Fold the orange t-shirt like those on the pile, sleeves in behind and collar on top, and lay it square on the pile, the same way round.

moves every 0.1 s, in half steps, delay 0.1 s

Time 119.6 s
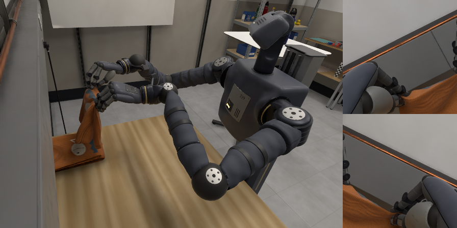C534 R435600429453565440444426464000t515538626i522551626m505553627r488547622l473549609e505635522 L449601401424565494562574527000t511451623i523444627m502450626r488454622l472451609e535615341

hold
R577510542 L578510543e496508508
R638518577 L640518578e488518526
R555502533 L558502534e496510508
R412484452 L412484454500500500500e508488482
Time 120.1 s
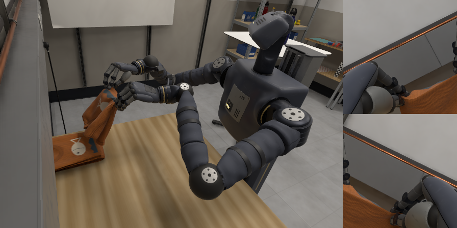C534 R451603438453565440444425464000t515538626i522551626m505553627r488547622l473549609e512638533 L466602411424565494561574527000t511451623i523444627m502450626r488454622l472451609e534617344

R332482398501498497500 L332484398e508474476
R334482398 L332484392e498470490
R370494425 L366496422e494482502
R417566461 L414566457e503528507
R446648475 L445646472e516572509
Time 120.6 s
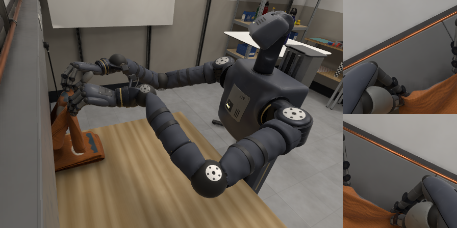C534 R415600417454565440444426463000t515538626i522551626m505553627r488547622l473549609e497627510 L430600390425565494562574527000t511451623i523444627m502450626r488454622l473451609e534612342

R450686474 L451686471e519586516
R451678471 L451678471e514576527
R476622488 L478622487e512554521
R510552509 L511554507
R534510522501500497500 L534510517502500499500
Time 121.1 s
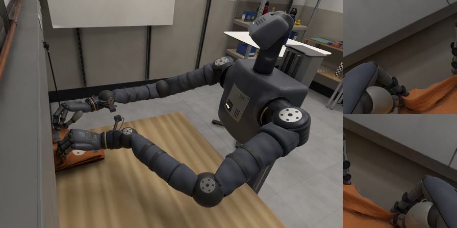C534 R405640412454565440444426464000t515538626i522551626m505553627r488547622l473549609e499635503 L420640385424565494562574527000t511451623i523444627m502450626r488454622l473451609e537629346

R543504524504500494500 L544506522502500495500
R543508524505500492500 L544510522505500490500
R543512524507502489500 L543512523506500487500e509504490
R541510525506500487500 L541512523506500487500e507502491
R540510521506500487500 L541512523507500489500e506504493
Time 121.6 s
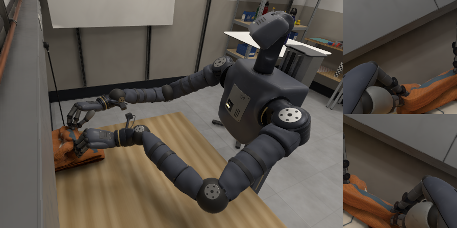C534 R417642419458570443438431461000t515538626i522551626m505553627r488547622l473549609e506644510 L431642391429570497567568530000t511451623i523444627m502450626r488454622l473451609e541632344

R535512519507500489500 L535512519507500489500
R530512517505500490500 L530510517505500490500
R519506512504500492500 L519506510504500492500
R508502505 L508502505
hold
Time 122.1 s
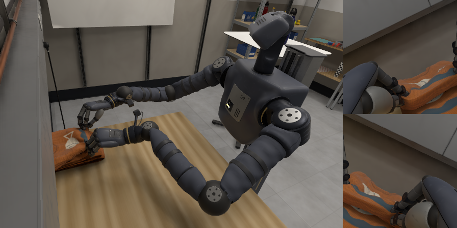C534 R425645423464576446433439459000t515538626i522551626m505553627r488547622l473549609e510647515 L439645395435576500572561533000t511451623i523444627m502450626r488454622l473451609e542634343

hold
hold
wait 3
R505502502502498499500 L507502502
R511506507503498497500 L512506504501500497500
R514506508504500494500 L513508506504500494500
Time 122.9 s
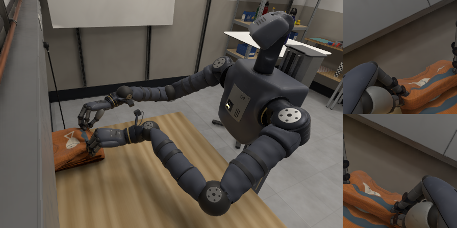C534 R425645424465577446433439457000t515538626i522551626m505553627r488547622l473549609e510647516 L440645396435576500572561533000t511451623i523444627m502450626r488454622l473451609e542634343

R514506508504500492500 L513506506505500492500
R511504507504500492500 L513504506505500492500
R509504507504500492500 L510504505504500492500
R506502504502500495500
R503500501501500497500 L503500501501500497500
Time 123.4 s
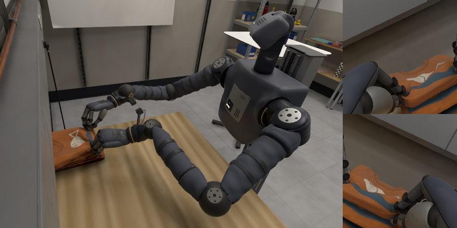C534 R428647425470580449429445456000t515538626i522551626m505553627r488547622l473549609e511647518 L443647397441580503576555535000t511451623i523444627m502450626r488454622l473451609e543635343

hold
hold
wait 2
R503500501501500497500 L503500501501500497500t511459474r500499500
R503498501502500495500t504535483i498486494m500495496r498509502l497508502 L503498501502500495500t508474486i497519492m502505496r499490502l497492503
R503496503504500494500t501498498i500515501m499519500r498529503l495527503 L505496502502500495500t505509501i498487501m501481501r498475503l498479503
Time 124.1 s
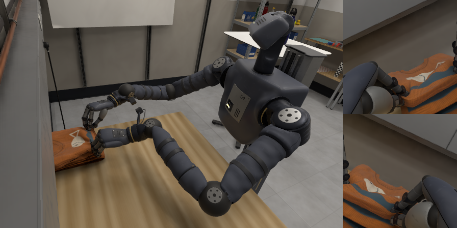C534 R429647425471581449428447455000t515538626i522551626m505553627r488547622l473549609e511646518 L444647398442581504577553536000t511451623i523444627m502450626r488453622l472451609e542634343

R503498503504500494500t500468499i500535501m499537499r499540501l498537500 L505496502502500495500t503544502i499467499m499461500r499458500l499460499
R505498502504500494500t500457499i500536499m500532499r501533498l503532496 L505496502504500494500t503554502i495466499m501463499r500469499l502466496
R505496502504500494500t500464499i498527498r502518497l503518495 L505496502504500494500t501542499i497474497m502477498r502483498
R505494502502500495500t500486499i499512498m500508499r501508498l503509497 L505496502502500495500t500517498i497489498m502491498r501491498l502492497
R505496502502500493500 L503496503502500495500t500503499
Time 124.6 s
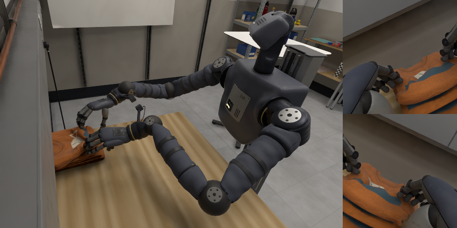C534 R430646426476584452425452454074t515501624i521590626m504590626r487591622l472588609e509645518 L445646398446584506579548537075t515499624i522409626m504409626r487412623l472411609e542634343

R503496503504500492500l500505498 L503496501504500494500t500499500i499500500r500496499
R503498503504500494500 L504498500504500492500
R503498503502500495500 L504496500502500493500
R505496502502500495500 L505496502502500495500e495488498
R505494502504500494500 L505496502504500494500
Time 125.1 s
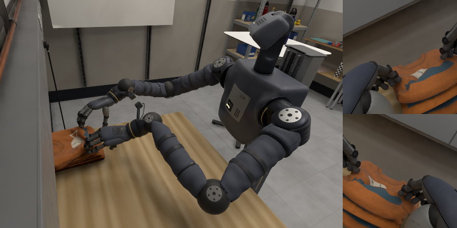C534 R431646427481587454423458453078t515500625i521593625m504593625r487593622l473592608e508643518 L446645399451587508582542538077t515499624i521407625m504407625r487406622l472407608e541632343

R505496502504500494500 L505498502504500494500
R505498502504500494500 L504498500504500494500
R503498503502500495500 L505496502502500495500
R503496503502500495500 L505496502502500495500
R503496503502500495500 L503496503502500495500
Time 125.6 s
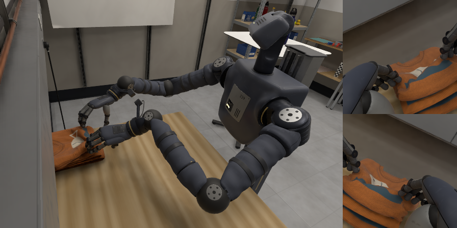C534 R432645428485589457421463451078t515500625i521593625m504593625r487593622l473592608e507641518 L448645399456589511584537540077t515499624i521407625m504407625r487406622l472407608e540631343

R505496502502500495500 L505498502502500495500
R505498502502500495500 L505498502502500495500
R505498502504500494500 L505496502502500495500
R505498502504500494500 L505496502504500494500
R505496502502500495500 L505498502504500494500
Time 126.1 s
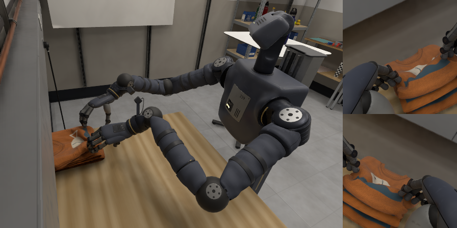C534 R434644429490591460419469450078t515500625i521593625m504593625r487593622l473592608e506640518 L449644400460591513586532540077t515499624i521407625m504407625r487406622l472407608e540630343

R505496502502500495500 L505498502502500495500
R503496503502500495500 L505496502502500495500
R503498503502500495500 L505496502502500495500
R505498502502500495500 L505498502502500495500
R505494502504500494500 L504496500502500495500
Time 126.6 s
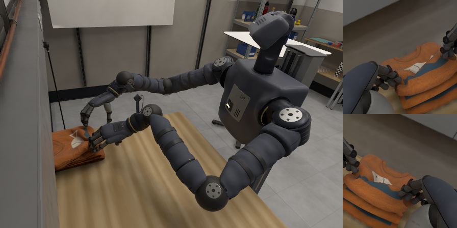C534 R435644430494592462418474450078t515500625i521593625m504593625r487593622l473592608e505638518 L451644401465592516587526541077t515499624i521407625m504407625r487406622l472407608e539629343

R501484504504500494500 L504484499504500494500
R500472504504500492500 L503472497504500492500
R498462505505500492500 L503460497505500492500
R495454504505500492500 L500454496505500490500
R495450504507500489500 L499450492507500489500
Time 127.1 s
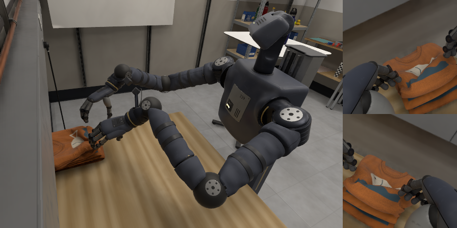C534 R435637431500594465416481449078t515500625i521593625m504593625r487593622l473592608e502634516 L452637401471594520589519542077t515499624i521407625m504407625r487406622l472407608e538626343

R493448503506500487500 L498448490506500487500e485460499
R488446502508500486500 L498448488508500486500
R485446501508500486500 L495446487508500486500
R484448502508500488500 L493450486508500486500
R483452500507500489500 L491450486507500489500
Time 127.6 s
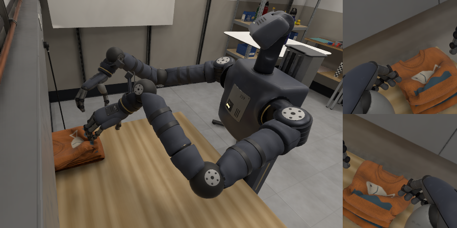C534 R433623432512595471415495448078t515500625i521593625m504593625r487593622l473592608e495622510 L451623398482595525590505543077t515499624i521407625m504407625r487406622l472407608e533617344

R482456498507500489500 L490454485507500489500
R484460497507500489500 L490460485505500490500
R484466497505500492500 L489468487505500492500
R485472499504500492500 L491474488504500492500
R491484499 L495484493
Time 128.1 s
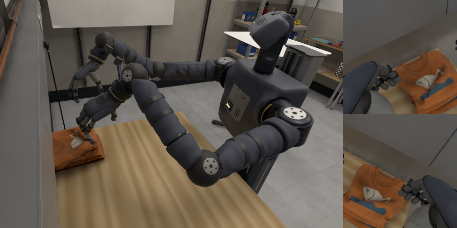C534 R428612432522595477415507448078t515500625i521593625m504593625r487593622l473592608e490607500 L449612394492595531590494543077t515499624i521407625m504407625r487406622l472407608e530607347

L497494499
hold
hold
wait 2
L503500501
hold
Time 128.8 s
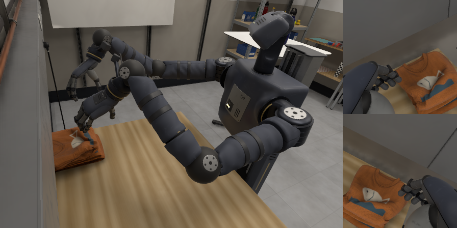C534 R428611432522595477415507448078t515500625i521593625m504593625r487593622l473592608e490606499 L448612394492595531590493543077t515499624i521407625m504407625r487406622l472407608e529606347

hold
hold
R499504509497498503500 L508504488501504504500
R497508520492494507500 L516508475501510508500
R495510527489492511500 L522510466500514513500
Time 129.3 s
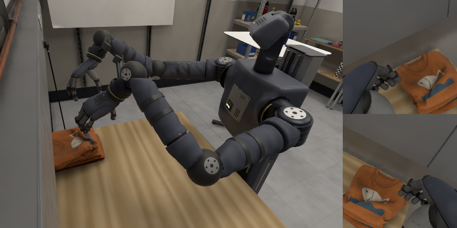C534 R428612433520595475416503446078t515500625i521593625m504593625r487593622l473592608e490609502 L450612391491595531592496540077t515499624i521407625m504407625r487406622l472407608e532609344

R496510529490492512500 L523510464499516515500
R495514532488492513500 L522514462500516517500
R495516532486492514500 L521516460500518517500
R494520534484490514500 L521518458500520517500e554530450
R492520535483490517500 L520520456501520519500
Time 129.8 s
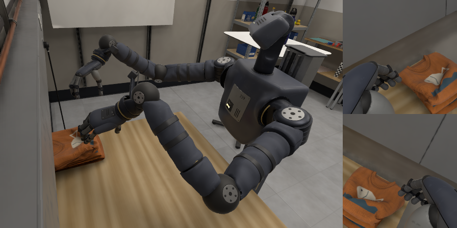C534 R426616440511593466420488441078t515500625i521593625m504593625r487593622l473592608e493616510 L455616382482593533596509526077t515499624i521407625m504407625r487406622l472407608e541616334

R491522533483490517500e522534543 L519522454501522521500
R490524529483488517500e521532535 L517524455501522521500
R489526528483488517500e522536524 L514524456499522522500
R488530526481488518500 L510526458499524522500
R488530524481488518500 L508528459500524523500
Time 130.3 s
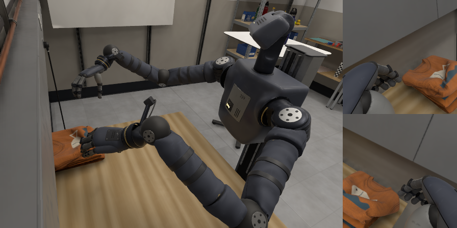C534 R423622448501588452430466437078t515500625i521593625m504593625r487593622l473592608e499626519 L458622371472588538596528507077t515499624i521407625m504407625r487406622l472407608e557625323

R487532522482488520500 L504528458500524523500
R486532520482488520500 L500530460500524523500
R485534516481488518500 L495530463499522522500
R483536513483488517500 L492530467499522522500
R485536510483490517500 L488530468499522522500
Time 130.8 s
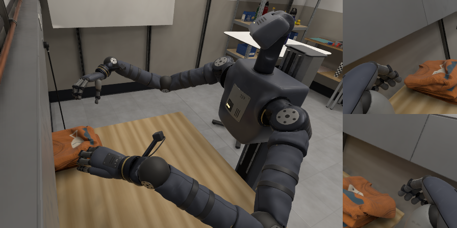C534 R419630453493578437445444437078t515500625i521593625m504593625r487593622l473592608e504635520 L458629361463581545587547487077t515499624i521407625m504407625r487406622l472407608e568631319

R485534506483490517500 L487532471499522522500
R484534504483490517500 L486530473499522522500
R485532501485488516500 L483528477499520520500
R485530501487490516500 L482528479500518517500
R485528501489492515500 L481526484500518517500
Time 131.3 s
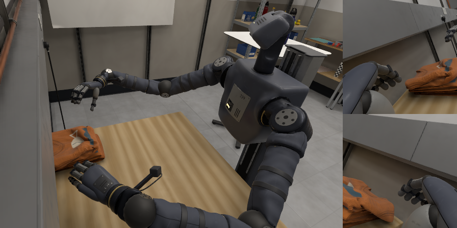C534 R415638454488566425461428443078t515500625i521593625m504593625r487593622l473592608e504639513 L454636354458574553573562471077t515499624i521407625m504407625r487406622l472407608e567638324

R487528499490492512500 L482524485499516515500
R488524496489492511500 L482522487499514513500
R490520495491494510500 L483518489498512511500
R496512495 L490510495
L497502499499502503500
